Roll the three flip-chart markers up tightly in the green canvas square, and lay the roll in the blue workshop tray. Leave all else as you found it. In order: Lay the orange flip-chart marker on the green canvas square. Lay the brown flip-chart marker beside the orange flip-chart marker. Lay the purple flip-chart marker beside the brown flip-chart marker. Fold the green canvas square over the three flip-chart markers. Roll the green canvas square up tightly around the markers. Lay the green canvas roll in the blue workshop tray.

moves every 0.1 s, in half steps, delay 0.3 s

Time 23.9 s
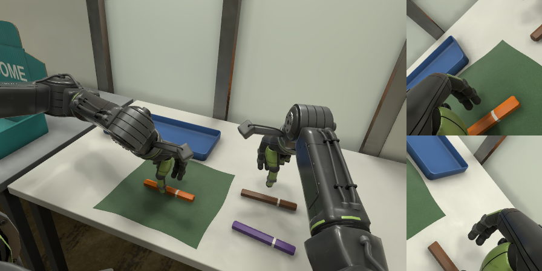C531 R546606382500600500503500600046t515517624i524578625m506577625r490540566l479539560e542573286 L488613384500600500454500411045t515483624i524423625m506423625r490460565l479460556e418574409

R509522491500520500500 L516484524500550500500l500500501e455492517
L516488524499550498500e456496514
L514490524499552498500
L515486526500552500500
L516488524500552500500
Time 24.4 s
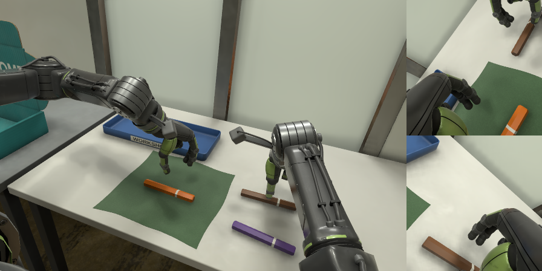C531 R549612380500600500532500595046t515517624i524578625m506577625r490540566l479539560e542576282 L492605390499600500422500438046t515484624i524423625m506422625r490460566l478460559e410566415

L517490521500552500500
L516488524500552500500
L515488522499548498500
L509492514501530497500
hold
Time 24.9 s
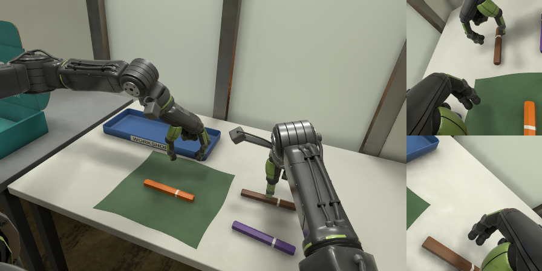C531 R549612380500600500532500595046t515517624i524578625m506577625r490540566l479539560e542576282 L497603396499600500402499483046t515484624i524423625m506422625r490460566l478460559e402564417

L497498499500502500500
L497498499
hold
hold
R499502498
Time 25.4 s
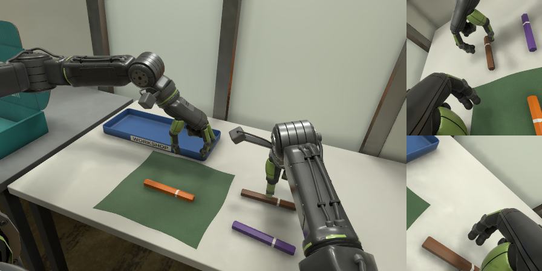C531 R549612380500600500532500595046t515517624i524578625m506577625r490540566l479539560e542576282 L499601399500600499400500501046t515484624i524423625m506422625r490460566l478460559e401563417

R502506499
R504510498
R504510498
R503508496
R503508496
R501508497
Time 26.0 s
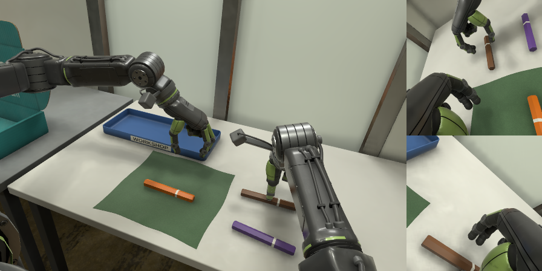C531 R550613380500600500532500595046t515517624i524578625m506577625r490540566l479539560e541577282 L499601399500600499400500501046t515484624i524423625m506422625r490460566l478460559e401563417

R499508498
R497508499
R497510499
R497510499
R499508498
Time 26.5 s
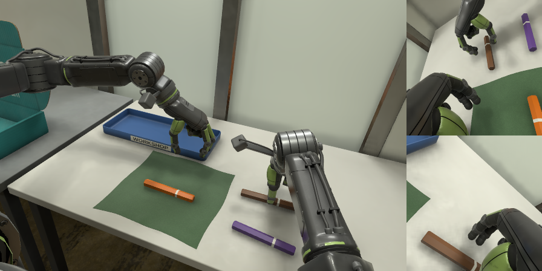C531 R550616379500600500532500595046t515517624i524578625m506577625r490540566l479539560e541578281 L499602399500600500400500501046t515484624i524423625m506422625r490460566l478460559e401563417

R500508500
R500510500
R497510499
R497510499
R497508499
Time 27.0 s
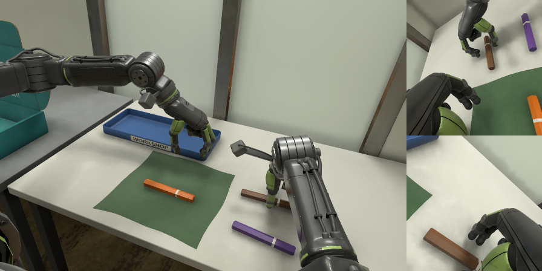C531 R550619380500600500532500595046t515517624i524578625m506577625r490540566l479539560e541579281 L499601399500600500400500501046t515484624i524423625m506422625r490460566l478460559e401563417

R499498498
hold
hold
hold
hold
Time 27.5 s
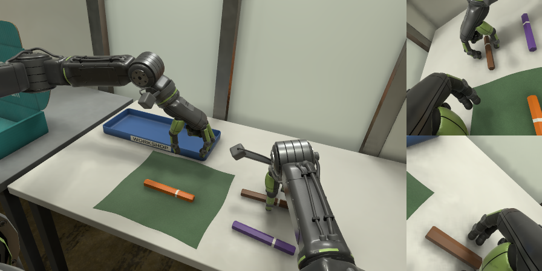C531 R550621380500600500532500595046t515517624i524578625m506577625r490540566l479539560e540580281 L499601399500600500400500501046t515484624i524423625m506422625r490460566l478460559e401563417

Rt500500501
Rt500503501i500498500m500498500
Rt500506500i500495500m500495500
R499498498
R499498498499500498500t500506499i500495500m500495500
Rt500504500i500495500m500495500
Rt500503500m500495500
R497498499t500503500i500495500m500495500
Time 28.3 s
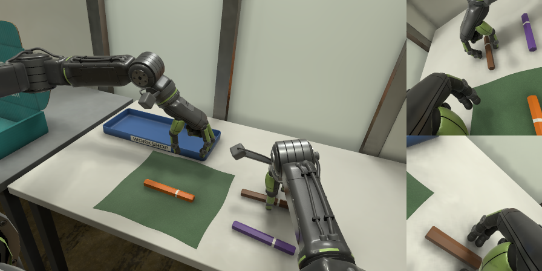C531 R550621380500600500532500595038t515520624i524574625m506573625r490540566l479539560e540580281 L499601399500600500400500501046t515484624i524423625m506422625r490460566l478460559e401563417

Rt500504500i500495500m500495500
Rt500504500i500495500m500495500
Rt500504500i500495500m500495500
Rt500504500i500495500m500495500
Rt500504500i500495500m500495500
